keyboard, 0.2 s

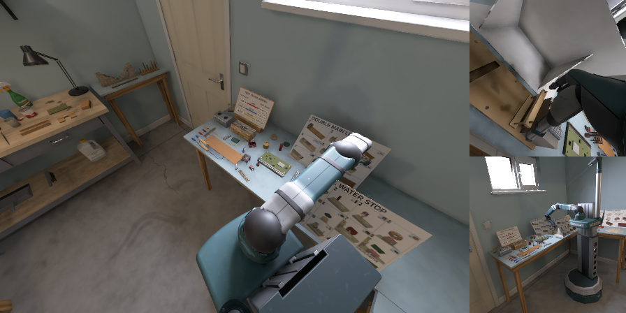R 512 762 442, -12 99 8, -66 -2 -75, 71, tips 15 -13 123, 15 103 125, 6 44 74. Base. Camera 858, 0 78 62, 100 0 0

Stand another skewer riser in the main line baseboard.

> a4 r15 w7 i2 q3
